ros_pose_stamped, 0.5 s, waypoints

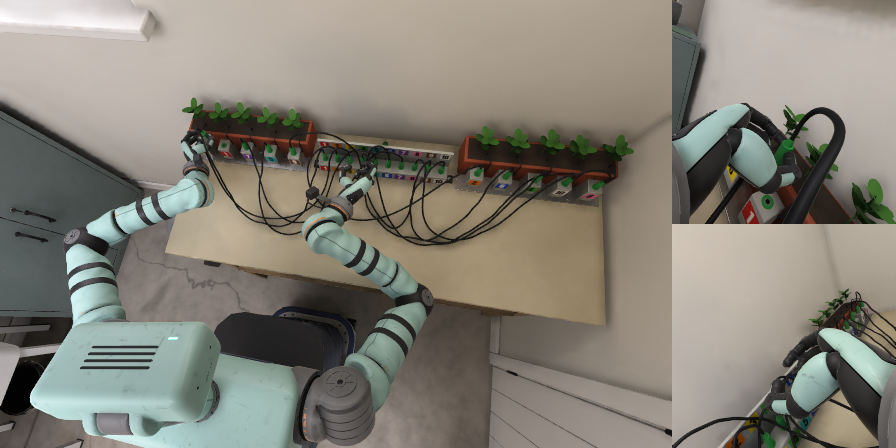R 583 -175 201, 90 27 -34, 31 -95 8, 11, tips 14 23 90, 14 56 91, 5 36 62. L 654 266 144, 93 -28 -26, -28 -96 1, 3, tips 14 -27 90, 15 -48 91, 5 -38 52. Base. Camera 229 -266 940, 25 15 -96, 17 -98 -10
right_pose: {position: {x: 0.5832, y: -0.1753, z: 0.2008}, orientation: {x: -0.803, y: -0.153, z: -0.572, w: 0.060}}
right_gripper: {position: 0.0107}
right_thumb: {thumb_x: 0.0140, thumb_y: 0.0229, thumb_z: 0.0904}
right_index: {index_x: 0.0144, index_y: 0.0560, index_z: 0.0910}
right_middle: {middle_x: 0.0050, middle_y: 0.0363, middle_z: 0.0621}
left_pose: {position: {x: 0.6542, y: 0.2659, z: 0.1436}, orientation: {x: 0.786, y: -0.110, z: 0.602, w: 0.091}}
left_gripper: {position: 0.0028}
left_thumb: {thumb_x: 0.0143, thumb_y: -0.0271, thumb_z: 0.0905}
left_index: {index_x: 0.0155, index_y: -0.0475, index_z: 0.0911}
left_middle: {middle_x: 0.0054, middle_y: -0.0376, middle_z: 0.0525}
base: {forward: 0.0000, left: 0.0000, turn_left: 0.000}

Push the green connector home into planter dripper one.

right_pose: {position: {x: 0.5828, y: -0.1752, z: 0.2005}, orientation: {x: -0.803, y: -0.153, z: -0.573, w: 0.060}}
right_gripper: {position: 0.0101}
right_thumb: {thumb_x: 0.0140, thumb_y: 0.0235, thumb_z: 0.0904}
right_index: {index_x: 0.0134, index_y: 0.0562, index_z: 0.0918}
right_middle: {middle_x: 0.0047, middle_y: 0.0364, middle_z: 0.0620}
left_pose: {position: {x: 0.6544, y: 0.2661, z: 0.1398}, orientation: {x: 0.788, y: -0.106, z: 0.600, w: 0.090}}
left_gripper: {position: 0.0000}
left_thumb: {thumb_x: 0.0153, thumb_y: -0.0341, thumb_z: 0.0875}
left_index: {index_x: 0.0165, index_y: -0.0415, index_z: 0.0881}
left_middle: {middle_x: 0.0054, middle_y: -0.0377, middle_z: 0.0524}
